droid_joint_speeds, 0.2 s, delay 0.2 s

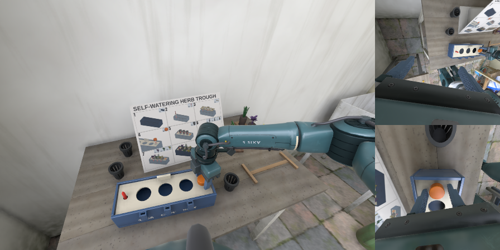R joints 83 20 -102 97 -97 76 138, 417 -30 93, -2 1 -100, -86 -50 1, 48. L joints 33 114 -21 90 129 -97 0, 316 517 401, 15 -30 -94, 8 -95 31, 110. Torso joints 487. Base. Head 4 38. Camera 115 5 578, 79 5 -62, 6 -100 0

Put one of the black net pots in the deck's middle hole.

[0.00, 0.00, 0.00, 0.00, 0.00, 0.00, 0.00, 0.56, 0.67, -0.74, -0.87, -0.33, -0.25, 0.12, -0.25, 0.00, -0.001, 0.000, 0.000, 0.00, 0.00, 0.00]
